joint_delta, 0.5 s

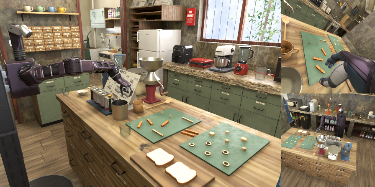R joints 116 55 -125 84 69 -70 83, 574 -399 1107, 0 1 -100, 65 -76 -1, 37, tips 12 14 104, 20 64 105, 5 64 105, -8 34 56, -18 32 50. Torso joints 752. Base. Camera -55 -1438 1537, 55 77 -33, 81 -58 -1

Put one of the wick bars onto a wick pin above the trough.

R502498500505499496504501t500500500i501500500m500501500r500500500l500500500 B534405497
